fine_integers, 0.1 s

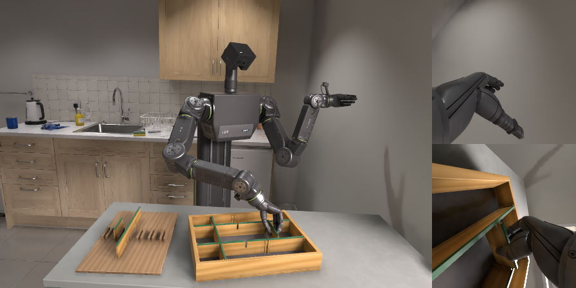R 609 -135 47, 46 -12 -88, 13 99 -7, 2, tips 13 32 104, 18 47 105, 4 45 105, -10 43 102, -24 44 91. L 399 477 482, 77 63 3, 63 -77 0, 81, tips 13 10 103, 18 -89 104, 3 -90 105, -11 -90 102, -24 -88 86. Base. Camera 1294 -730 578, -86 45 -24, 46 89 3
60888,-13516,4658,1463,26531,-1315,216,1284,3158,10447,1811,4748,10518,389,4519,10516,-1014,4260,10225,-2355,4353,9136,39874,47713,48204,-17962,-6377,-18475,8060,1266,1036,10330,1772,-8904,10425,336,-8954,10525,-1051,-9012,10210,-2361,-8793,8570,0,0,0

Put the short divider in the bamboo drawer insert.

60801,-13551,3739,1460,26521,-1326,0,1284,3358,10397,1804,4600,10488,391,4412,10493,-1114,4260,10225,-2358,4347,9137,39854,47697,48215,-17948,-6377,-18486,8060,1266,1036,10330,1772,-8904,10425,336,-8954,10525,-1051,-9012,10209,-2361,-8793,8570,1,-1,1
